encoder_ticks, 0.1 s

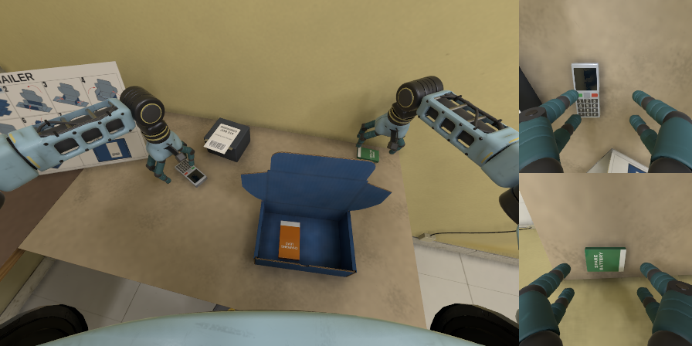R joints 65 49 -70 67 69 -74 -57, 599 -381 71, 19 -5 -98, 27 96 0, 87, tips 19 -52 131, 19 52 131, -19 52 131, -19 -51 131. L joints 72 51 -84 93 79 -83 0, 498 247 77, -1 0 -100, -74 67 1, 67, tips 19 41 131, 19 -42 131, -19 -41 131, -19 41 131. Torso joints 673. Base. Head 0 56. Camera 126 -1 601, 56 0 -83, 0 -100 0
2791,2607,1249,2810,2832,1202,1396,87,19,-52,131,19,52,131,-19,52,131,-19,-51,131,2868,2626,1092,3109,2942,1104,2052,67,19,41,131,19,-42,131,-19,-41,131,-19,41,131,673,0,0,2048,2047,2684

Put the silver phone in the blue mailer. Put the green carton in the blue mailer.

2789,2568,1247,2740,2842,1199,1364,88,19,-52,131,19,53,131,-19,52,131,-19,-52,131,2860,2537,1089,3004,2925,1122,2035,67,19,41,131,19,-42,131,-19,-42,131,-19,42,131,673,0,0,2048,2046,2684
